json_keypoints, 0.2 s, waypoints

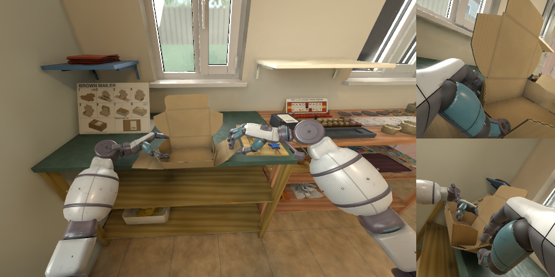R 740 -146 90, 26 52 -81, 35 73 58, 15, tips 23 44 150, 30 76 152, 6 82 153. L 846 159 16, -7 -85 -52, -88 30 -38, 66, tips 44 -16 152, 29 -104 155, 6 -101 154. Base. Head -3 33. Camera 266 -5 444, 84 -4 -54, -5 -100 0
{"right": {"points": [709.2, -209.0, 187.7, 734.0, -159.1, 80.0, 746.2, -133.3, 100.5], "thumb": [22.9, 43.7, 150.1], "index": [29.7, 76.3, 152.1], "middle": [5.8, 82.2, 152.7]}, "left": {"points": [854.0, 261.2, 78.4, 808.2, 171.6, 0.2, 883.3, 145.9, 32.7], "thumb": [44.2, -16.5, 152.1], "index": [29.0, -104.0, 154.7], "middle": [6.3, -101.3, 154.2]}, "base": [0.0, 0.0, 0.000], "head": [-0.053, 0.568]}

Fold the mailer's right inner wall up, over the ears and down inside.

{"right": {"points": [718.6, -168.2, 224.2, 732.6, -140.2, 104.5, 755.3, -92.3, 133.7], "thumb": [20.6, 24.2, 154.1], "index": [29.8, 86.4, 154.9], "middle": [5.8, 86.3, 154.7]}, "left": {"points": [852.5, 256.5, 67.2, 808.1, 168.4, -14.4, 884.9, 141.2, 21.7], "thumb": [21.8, -10.8, 153.3], "index": [30.0, -98.3, 154.6], "middle": [6.3, -101.5, 154.2]}, "base": [0.0, -0.1, 0.000], "head": [-0.052, 0.570]}
